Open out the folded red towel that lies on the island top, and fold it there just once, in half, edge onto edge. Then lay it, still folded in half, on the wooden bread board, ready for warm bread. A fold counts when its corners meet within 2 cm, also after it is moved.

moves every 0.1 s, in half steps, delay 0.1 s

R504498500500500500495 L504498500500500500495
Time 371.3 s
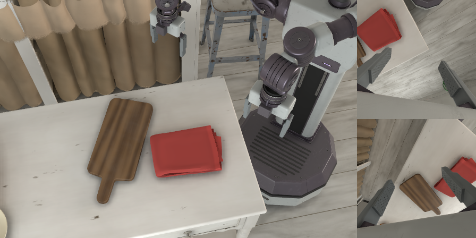C558 R488785504500600500583500444104e513701559 L557763413500600500583500444104e622686446

R502500500494480500500 L501510508500480504500
R500502498486448499492 L497530518497446512491
R500504498480422499500 L494546528497420518500
R500504498478412500494 L494552532499408520493e528512446
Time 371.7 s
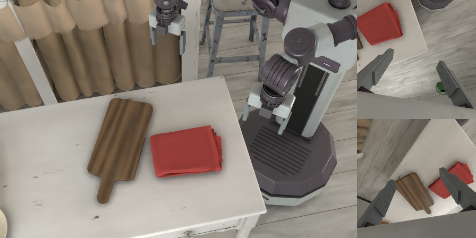C558 R488786504502600495593497463094e513703562 L556767415496600499593503464092e623686444

R500504496476410504500 L494552532500406522500e525522436
R498504494473408508494 L492552530504406524493
R500504496473408512500 L492552530506406525500
R500504496471410516494 L492554531510406527493
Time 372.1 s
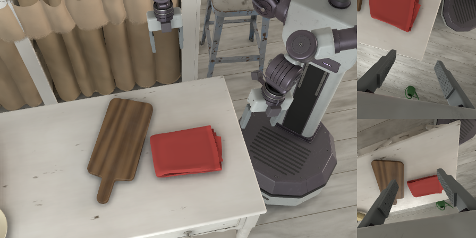C558 R487787503506598480597499523084e512709571 L554777421483598493595518525081e629689433

R500504498471412520500 L492554533512406527500
R498504498470412522494 L492552531516408529494
R498504496470412526500 L492552530520408529500e488530471
R500504496468414528494 L492552530522410532493
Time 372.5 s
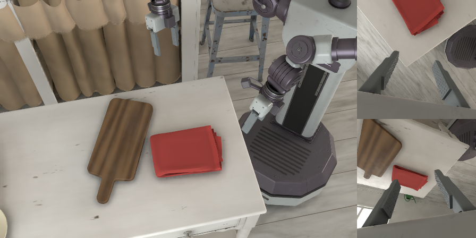C558 R487788502510593466567519572073e512717580 L552788427472595488559527576071e629695424

R500502496466416532500 L494554532524410534500
R500502498466418534494 L492552533528412534493
R500504498465420538500 L492552531530414534500e463536487
R500504496465420542494 L492552530534414536493e456536495
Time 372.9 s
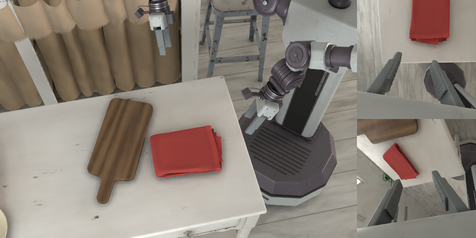C558 R486789501514586450506549587063e513727588 L550800433459589482493516598059e624702419

R500504496465422544500 L494554532535416539500e450536500
R498504496463426545493 L494552532537418539493
R498504498460428549500 L492552531539420539500
R500502498460430553494 L492552530543420541493
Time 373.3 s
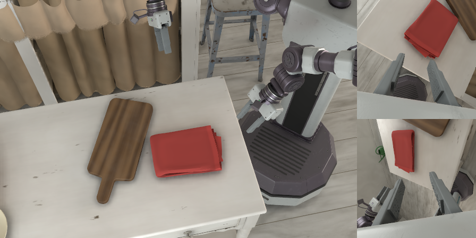C558 R485790500518578440456561566051e515730592 L548809439449583478447489584048e617708419

R500502498460432555500 L492552531545422541500
R500502496460434557494 L494554532547424543493e425550539
R498502498460438559500 L492552530549428544500e425560543
R498502498458440561493 L492552530551430546494e425582537
